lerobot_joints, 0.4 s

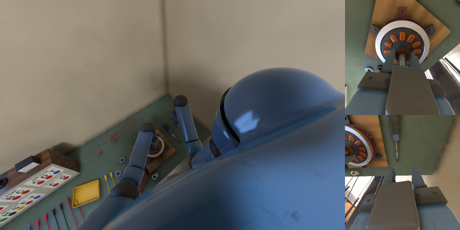R joints 23 2 109 0 -111 -34, 411 -357 196, 0 0 -100, 19 -98 0, 44. L joints -46 26 57 0 -84 -23, 434 -147 99, 0 0 -100, -93 -36 0, 39. Torso joints 817. Base. Camera 87 -45 951, 44 -35 -83, -62 -78 0
{"right_j1.pos": 23.3, "right_j2.pos": 2.1, "right_j3.pos": 109.0, "right_j4.pos": 0.2, "right_j5.pos": -111.1, "right_j6.pos": -34.2, "right_grip.pos": 47, "left_j1.pos": -45.7, "left_j2.pos": 26.5, "left_j3.pos": 57.5, "left_j4.pos": -0.1, "left_j5.pos": -84.1, "left_j6.pos": -23.3, "left_grip.pos": 42, "t1.pos": 817.0, "forward.pos": 0.0, "left.pos": 0.0, "turn_left.pos": 0.0}

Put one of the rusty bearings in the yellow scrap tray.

{"right_j1.pos": 23.3, "right_j2.pos": 2.0, "right_j3.pos": 109.0, "right_j4.pos": 0.2, "right_j5.pos": -111.1, "right_j6.pos": -34.2, "right_grip.pos": 47, "left_j1.pos": -45.7, "left_j2.pos": 25.3, "left_j3.pos": 67.9, "left_j4.pos": -0.1, "left_j5.pos": -93.4, "left_j6.pos": -23.3, "left_grip.pos": 32, "t1.pos": 817.0, "forward.pos": 0.0, "left.pos": 0.1, "turn_left.pos": 0.0}
